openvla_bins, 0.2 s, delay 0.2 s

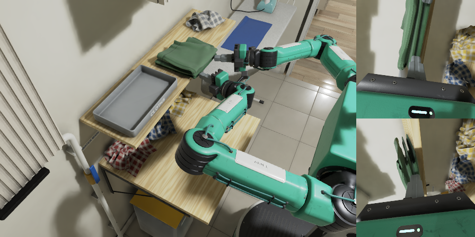R 168 -260 1233, -96 -6 27, 15 69 71, 0. L 99 -173 1159, -65 -46 60, 15 69 70, 0. Base. Camera 1110, -1 -64 -77

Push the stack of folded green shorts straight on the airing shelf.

125 126 129 128 128 128 0 124 127 129 128 128 128 0 128 128 128
